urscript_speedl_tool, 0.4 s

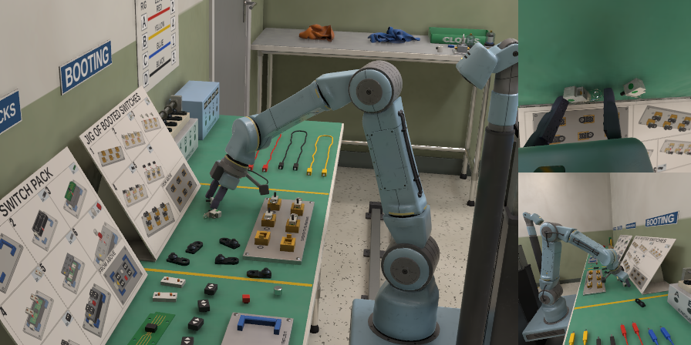R -92 712 1646, -45 89 -12, 23 -1 -97, 56. Base. Camera 730, 1 36 93, 100 -2 0

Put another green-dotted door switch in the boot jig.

speedl(in_tool([0.002, -0.001, 0.004, 0.00, 0.00, 0.00]), a=5)
rq_move(199)
set_base([0.000, 0.000, 0.000])
